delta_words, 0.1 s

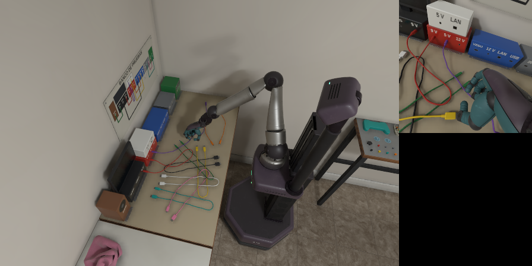R -48 1160 881, -7 93 -36, -94 7 34, 9, tips 17 29 106, 17 64 108, 6 43 74, -10 40 66, -21 39 59. Base. Camera 1220, 0 78 63, 100 0 0

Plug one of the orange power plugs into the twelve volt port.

R right 32 up 2 away 12 ccw 13 tipleft 1 open 1t500500500i500499500m500500499r500500500l500500499 B500500500
